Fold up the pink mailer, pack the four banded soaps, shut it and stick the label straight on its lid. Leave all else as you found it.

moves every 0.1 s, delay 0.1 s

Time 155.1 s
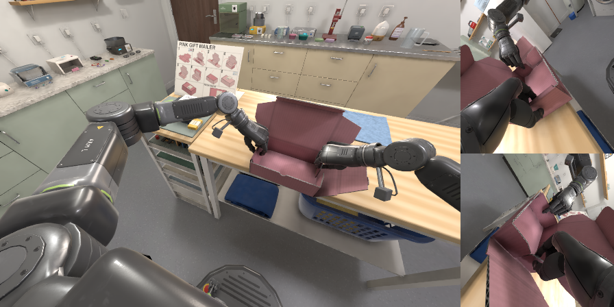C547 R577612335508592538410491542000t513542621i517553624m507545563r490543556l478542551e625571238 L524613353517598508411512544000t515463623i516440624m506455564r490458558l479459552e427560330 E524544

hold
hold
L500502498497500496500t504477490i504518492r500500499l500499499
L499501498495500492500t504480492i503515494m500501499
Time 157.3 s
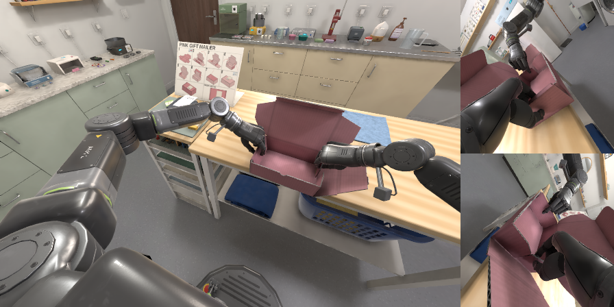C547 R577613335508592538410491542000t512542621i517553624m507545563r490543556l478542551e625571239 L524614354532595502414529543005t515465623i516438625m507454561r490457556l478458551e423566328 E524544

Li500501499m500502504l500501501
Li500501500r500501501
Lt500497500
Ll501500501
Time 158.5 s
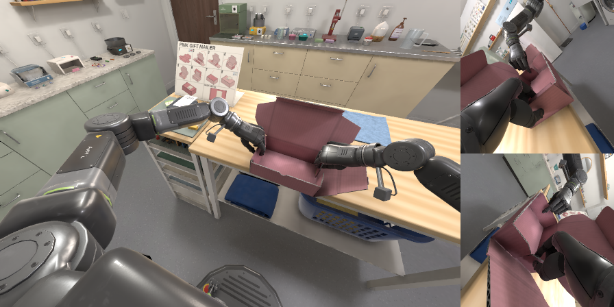C547 R577613335508592538410491542000t512542621i517553624m507545563r490543556l478542551e626571239 L524614354533594502414529543001t515463623i517441623m507453562r490457557l478458551e423566328 E524544

hold
L500513498500501506500t503479491i502517493r500499499
L501509497502501510500t502484494i501512496
L501505497503501513500t501488496i500508497
L502502497504500513500t501491497i500506498
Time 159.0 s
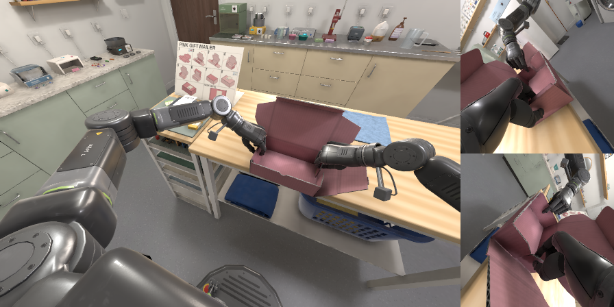C547 R577613335508592538410491542000t512542621i517553624m507545563r490543556l478542551e625571238 L524613354526596504413522544001t515463623i517440624m507454561r490457556l478458551e424564329 E524544

L502502496505500513500t501493498i500504499
L503503496506500514500t501494498i501503499
L503504496506500514500t501495499i501501500
L504505496506500513500i500501500
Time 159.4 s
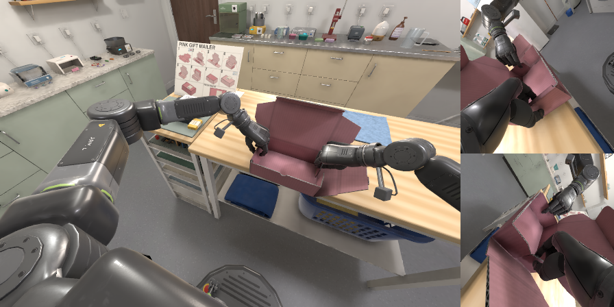C547 R577612335508592537410491542000t512542621i517553624m507545563r490543556l478542551e625571238 L524613353512599510411507545002t515464623i516440624m507455561r490457556l478458551e428559330 E524544

L503508496505500510500t501495499m500500502r500500501
L502511497503500507500t501495499i500501500r500501501l500501501e512493503
L501514497502500505500i500501500m500500503
L500517498501500504500t500495498m500501504r500501501
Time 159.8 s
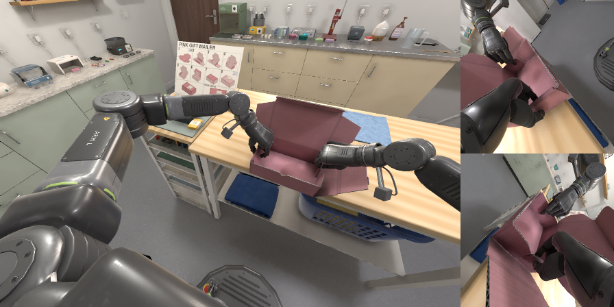C547 R577612335508592538410491542000t512542621i517553624m507545563r490543556l478542551e625571238 L525615353499599517411492545004t515466624i516439624m507455560r490457557l478458551e433554332 E524544

L500519498501500505500t501494498l501500501
L499521498m500501506r500500501
R499500501 L498520498500500504500i500500499l501500501
Lt501491498r500500501
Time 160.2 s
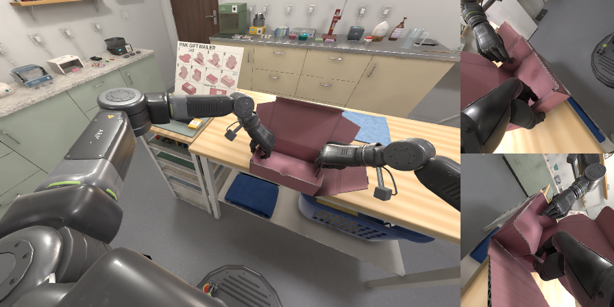C547 R577612335508592538410491542000t512542621i517553624m507545563r490543556l478542551e625571239 L526617353496598519411487545009t515471625i516439624m507455559r490458558l479459552e436553333 E524544

L495515500499500501500
Li500500501
Li500500501m500501502
Lt502482496i501507499m500501502r500501502l500501501
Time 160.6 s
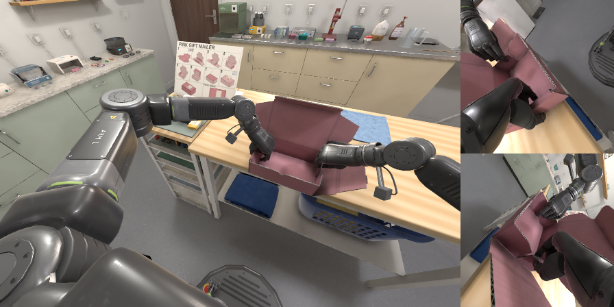C547 R577612335508592538410491542000t512542621i517553624m507545563r490543556l478542551e625571238 L525619353493598520412485545011t514472625i516438624m507455564r490457558l479459553e437554333 E524544

Lt503472491i503517494r500501501
Lt504463485i504524489m500501501r500501500l500500499
Lm500500499r500501499
Lt504462484m500500498r500500499
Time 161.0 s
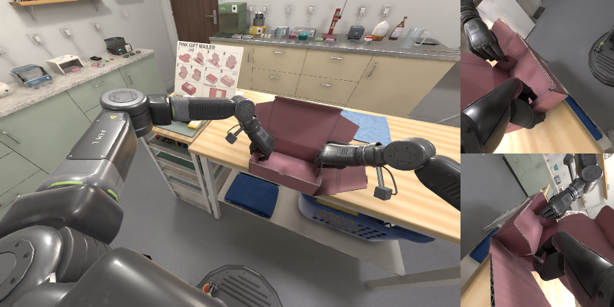C547 R577612335508592538410491542000t512542621i517553624m507545563r490543556l478542551e625571238 L525619353493598520412485545006t515471625i517444623m507455565r490457558l478460553e437554333 E524544

Lt505463484i501512494l500499499
Lt505464485r500501499
hold
Li502511495m500500499
Lt505464484
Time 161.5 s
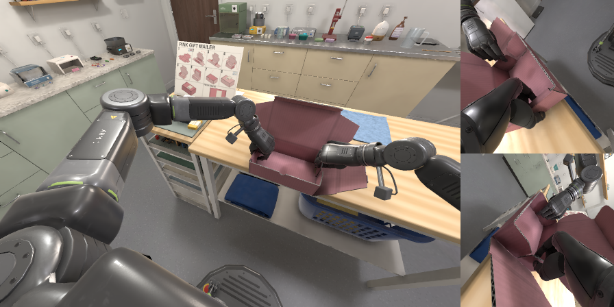C547 R577612335508592538410491542000t512542621i517553624m507545563r490543556l478542551e625571238 L525620353492598520412484546002t515469625i517450621m507455564r490455557l478458551e437554333 E524544

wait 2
L498506499497498496500t505466486i502509496
L497508499496498494500t505469488i501505498
L497510500496498493500t504470489i500503499
L496512500495498493500t504471489i500501499
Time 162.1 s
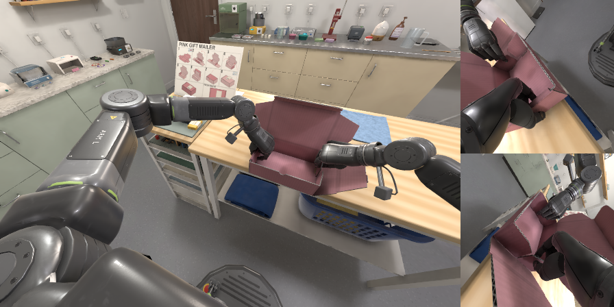C547 R577612335508592538410491542000t511542621i517553624m507545563r490543556l478542551e625571239 L525620353494598520412485545002t515470625i518451621m507455563r490455557l478458551e436554333 E524544

L495514500495498492500t503473490i501504497
L494516501494498492500i501503498
Lt502473491
Li500501500
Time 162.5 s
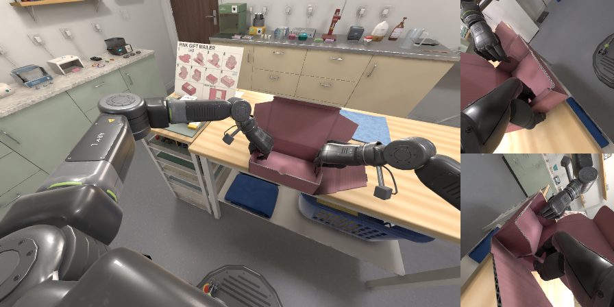C547 R577612336508592538410491542000t511542621i517554624m507545563r490543556l478542551e625571239 L525620353500598518411491546004t515472625i518453619m507455563r490455557l478458551e434556333 E524544

hold
hold
Lt502477494i499496502
Lt502480495i499493503
Lt501483496i498492503
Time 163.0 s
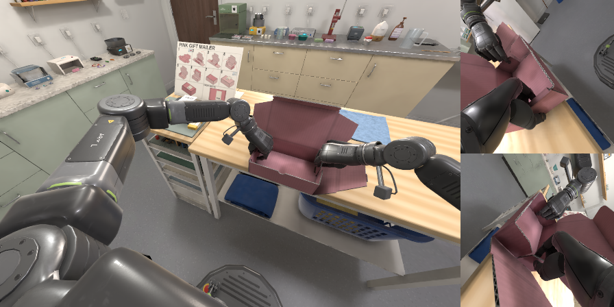C547 R577612336508592538410491542000t511543621i517554624m507545563r490543556l478542551e625571239 L525620353501598518411492546005t515473625i518451621m507455563r490455557l478458551e434557333 E524544

Lt501484496i498493502
Rt506522489i505476487 Lt501485497i499495502
Lt501486497i499496501m500501501
Lr500502500l501501501
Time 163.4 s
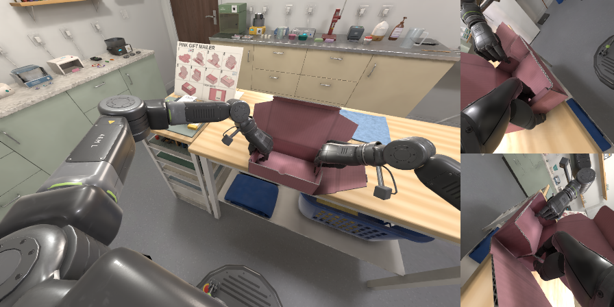C547 R577612336508592538410491542000t511543621i517554624m507545563r490543556l478542551e625571239 L525621353501598518411493546010t514474625i516443623m507455563r490455557l478458551e433557333 E524544

Lt502486497i500497500m500501502r500503501
Lm500500502l501501502
Lm500500502r500503502
Lt501487497m500500502
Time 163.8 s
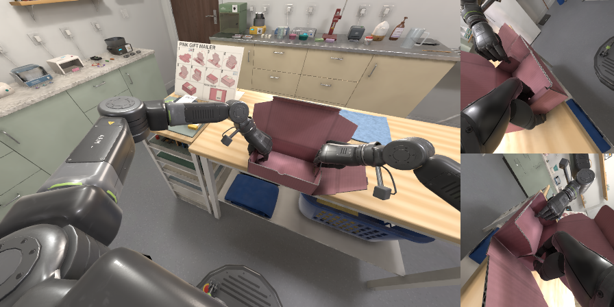C547 R577612336508592538410491542000t512543621i516554624m507545563r490543556l478542551e625571239 L525621353502599516411494546010t514475626i516443623m507456565r490456557l478459552e433558332 E524544

Li499496502l500501502
hold
L496508500m500500501r500501501
L495505501498498500500t501489498i499495501m500500502r500501501l501500502
L494502501499498502500t501494499i499492502m500502504r501503505l500500503
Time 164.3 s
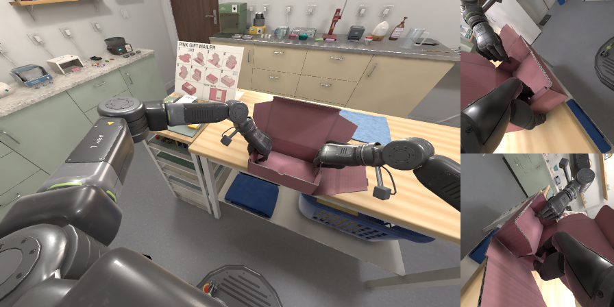C547 R577612336508592538410491542000t512543621i516554624m507545563r490543556l478542551e625571239 L525621353502599516411494545010t514475625i516443623m507456567r489456559l478459554e433558332 E524544

L494498501500498504500t501498499i499491502m499501504r501502504l501502505
L493495501500498503500i499492502m499501505r500502504
L493490502499499500500t501499499i499494501m499501505r500501503l501501503
L494485502498499497500t501499499m500501505r500502503l500500502
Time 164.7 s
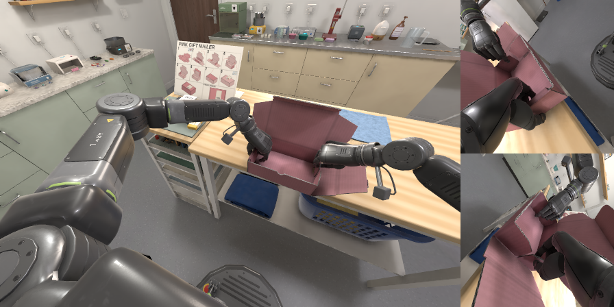C547 R576612335508592537410491542000t512544620i516555624m507545563r490543556l478542551e625571238 L523620353497598517411489545013t514473625i515434625m506456572r490457564l479461559e433556332 E524544

Rt505520490i506473486 L495481502497499494500i499500500m500501504
L496481501497498494500t501498499i500501500r500503502
L496487501t500496499r500504502
Lt500494499m500502501l500500499
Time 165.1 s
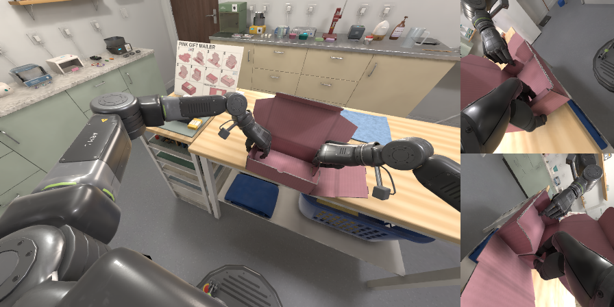C547 R576612335507592538409490541000t512545620i516556625m507545563r490543556l478542551e625571238 L523615352501599515411494545018t516477625i515433626m506455576r490458567l478461560e431555331 E524544

Lr500502500
L499499500t500499500m500501499r500500499
Lm500501498r500499498
L499500500t500508501i500494500
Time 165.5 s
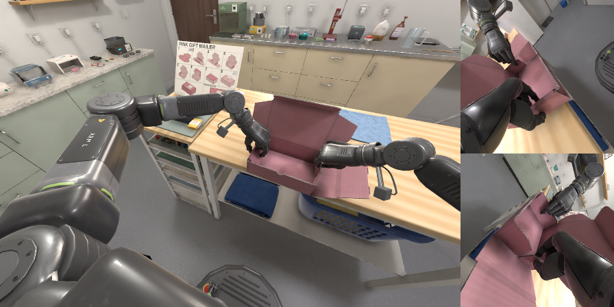C547 R577612335508592538410491542000t512544621i516555624m507545563r490543556l478542551e625571238 L522613353503599514410496544012t516472624i515433626m506456577r490461568l478461559e430555331 E524544

L499501501500501500500i500492499m500501497
L499501502i500492499r500499499e501499500
L499502503500501500500m501501497e501499500
L498502503
